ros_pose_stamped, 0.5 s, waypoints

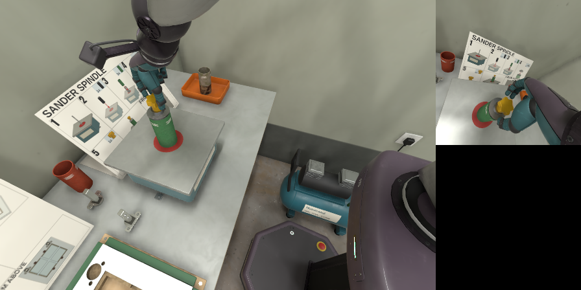R 618 -42 312, -1 0 -100, 91 -41 -1, 52, tips 15 13 125, 23 80 125, 6 80 125, -10 40 66, -22 39 60. Base. Camera 316 226 617, 27 -54 -80, -90 -43 -1
pose: {position: {x: 0.6179, y: -0.0420, z: 0.3125}, orientation: {x: -0.841, y: -0.541, z: 0.003, w: 0.002}}
gripper: {position: 0.0518}
thumb: {thumb_x: 0.0153, thumb_y: 0.0133, thumb_z: 0.1246}
index: {index_x: 0.0232, index_y: 0.0801, index_z: 0.1251}
middle: {middle_x: 0.0060, middle_y: 0.0801, middle_z: 0.1251}
ring: {ring_x: -0.0101, ring_y: 0.0401, ring_z: 0.0659}
little: {little_x: -0.0215, little_y: 0.0392, little_z: 0.0596}
base: {forward: 0.0000, left: 0.0000, turn_left: 0.000}

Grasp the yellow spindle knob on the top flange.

pose: {position: {x: 0.6175, y: -0.0420, z: 0.3127}, orientation: {x: -0.784, y: -0.621, z: 0.003, w: 0.003}}
gripper: {position: 0.0360}
thumb: {thumb_x: 0.0154, thumb_y: 0.0215, thumb_z: 0.1246}
index: {index_x: 0.0233, index_y: 0.0721, index_z: 0.1251}
middle: {middle_x: 0.0060, middle_y: 0.0709, middle_z: 0.1251}
ring: {ring_x: -0.0101, ring_y: 0.0400, ring_z: 0.0656}
little: {little_x: -0.0213, little_y: 0.0393, little_z: 0.0597}
base: {forward: -0.0001, left: 0.0000, turn_left: 0.000}
